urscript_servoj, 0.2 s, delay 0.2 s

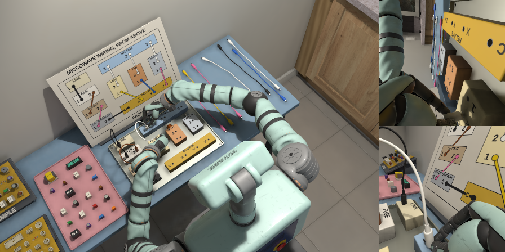R joints 71 34 -60 65 124 -50 13, 593 6 47, -33 56 -76, 82 57 6, 0, tips 12 36 102, 14 46 104, 5 37 59. L joints 33 15 -24 116 53 -82 -25, 505 16 60, 66 -4 -75, -10 98 -14, 1, tips 13 -29 104, 13 -49 106, 6 -37 56. Torso joints 235. Base. Camera -101 201 1289, 42 -23 -88, -58 -81 -6
servoj([1.2383, 0.5967, -1.0472, 1.1296, 2.1666, -0.8685, 0.2230]) # right
rq_move(255) # right
set_thumb([0.012, 0.036, 0.102]) # right
set_index([0.014, 0.046, 0.104]) # right
set_middle([0.005, 0.037, 0.059]) # right
servoj([0.5688, 0.2672, -0.4237, 2.0285, 0.9331, -1.4241, -0.4292]) # left
rq_move(252) # left
set_thumb([0.013, -0.029, 0.104]) # left
set_index([0.013, -0.049, 0.106]) # left
set_middle([0.006, -0.037, 0.056]) # left
set_torso([0.235])
set_base([0.000, 0.000, 0.0000])

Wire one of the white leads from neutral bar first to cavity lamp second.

servoj([1.2364, 0.5927, -1.0505, 1.1317, 2.1645, -0.8668, 0.2231]) # right
rq_move(211) # right
set_thumb([0.013, 0.020, 0.104]) # right
set_index([0.012, 0.058, 0.105]) # right
set_middle([0.005, 0.036, 0.062]) # right
rq_move(255) # left
set_thumb([0.014, -0.040, 0.101]) # left
set_index([0.015, -0.036, 0.101]) # left
set_middle([0.006, -0.037, 0.054]) # left
set_base([0.000, 0.000, 0.0001])
